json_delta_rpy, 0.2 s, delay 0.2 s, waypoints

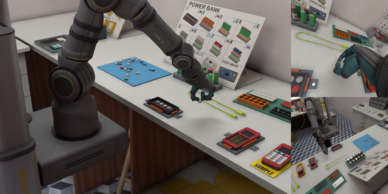R 457 -127 63, 3 28 -96, 89 -44 -10, 0, tips 14 29 91, 15 46 92, 5 37 58. Base. Camera -417 -909 640, 57 70 -44, 77 -63 0

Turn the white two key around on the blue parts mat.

{"arm": {"position": {"x": -8.4, "y": -108.4, "z": 1.1}, "rotation": {"roll": 6.2, "pitch": -2.0, "yaw": 11.9}, "grip": 0.01, "thumb": {"thumb_x": 0.7, "thumb_y": 3.2, "thumb_z": -1.9}, "index": {"index_x": 0.0, "index_y": -2.8, "index_z": -1.6}, "middle": {"middle_x": -0.1, "middle_y": 0.0, "middle_z": 0.7}}, "base": {"forward": -0.8, "left": 0.2, "turn_left": 0.0}}
